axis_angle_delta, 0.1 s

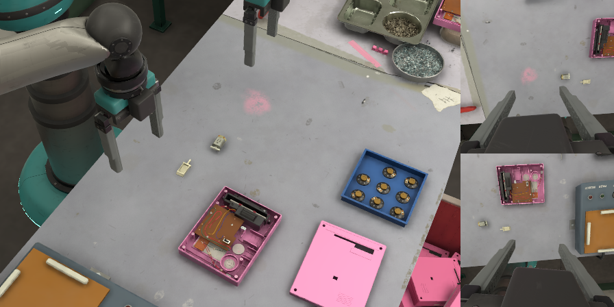R 394 -220 214, 2 0 -100, -19 -98 0, 78. L 450 95 200, 0 0 -100, 0 -100 0, 80. Camera 790 -666 951, -28 54 -79, 88 48 1

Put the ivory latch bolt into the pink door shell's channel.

right position: 0.0 3.3 -3.1; rotation: -0.03 -0.14 -0.99 15.7; gripper: 4.7
left position: -0.8 2.7 0.1; rotation: -0.19 0.97 0.12 0.1
